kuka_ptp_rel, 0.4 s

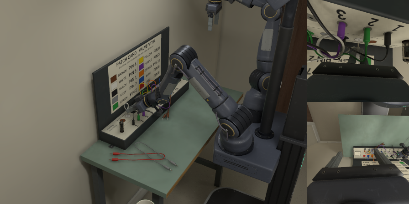R joints -41 8 -40 66 -16 108 -9, 393 -308 463, -1 0 -100, -10 100 0, 100. L joints -15 50 -9 103 -137 34 143, 636 155 103, 80 13 -58, -16 99 0, 10. Torso joints 517. Base. Camera -248 1397 1110, 43 -73 -53, -86 -51 0

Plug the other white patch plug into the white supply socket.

L: PTP_REL {A1 -1.32, A2 -0.19, A3 -2.10, A4 -1.90, A5 6.15, A6 -5.30, A7 -5.11}
L: GRIP(0.0)
